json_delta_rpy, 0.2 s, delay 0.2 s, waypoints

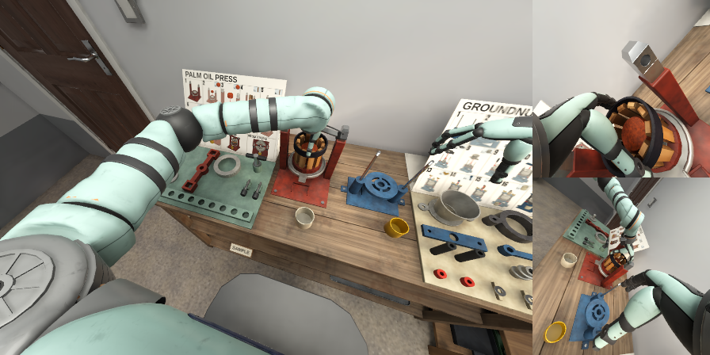R 466 -254 293, -1 0 -100, 50 87 0, 81, tips 13 -10 103, 18 89 104, 3 90 105. L 595 33 158, -2 3 -100, -100 0 2, 81, tips 13 20 98, 18 -97 100, 4 -96 102. Base. Head 18 46. Camera 150 24 570, 54 21 -81, 30 -95 -5

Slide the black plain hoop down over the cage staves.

{"right": {"position": {"x": 0.0, "y": 0.3, "z": 0.0}, "rotation": {"roll": 0.0, "pitch": 0.0, "yaw": -0.3}, "thumb": {"thumb_x": -0.1, "thumb_y": 0.1, "thumb_z": 0.0}, "index": {"index_x": 0.1, "index_y": 0.0, "index_z": 0.0}}, "left": {"position": {"x": 0.0, "y": -0.1, "z": -8.6}, "rotation": {"roll": -0.8, "pitch": -0.6, "yaw": 0.0}, "thumb": {"thumb_x": -1.4, "thumb_y": -8.1, "thumb_z": 3.1}, "index": {"index_x": -0.9, "index_y": 9.6, "index_z": 3.6}, "middle": {"middle_x": 1.0, "middle_y": 5.3, "middle_z": 1.0}}, "base": {"forward": 0.2, "left": -0.7, "turn_left": 0.0}, "head": {"pan": -0.1, "tilt": 0.0}}
